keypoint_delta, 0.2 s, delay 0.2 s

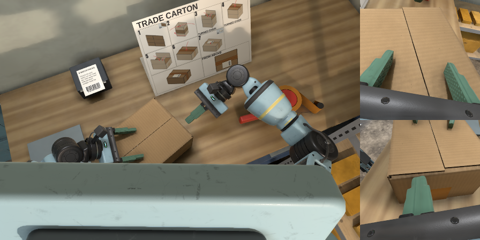R 26 844 310, -73 45 -52, -65 -19 74, 0. L -149 839 227, 81 52 26, 31 0 -95, 80. Base. Camera 967, -1 94 34, 100 1 0

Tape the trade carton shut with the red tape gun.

R512451507577546470511541517 L485501486495508494495514494 B500500500
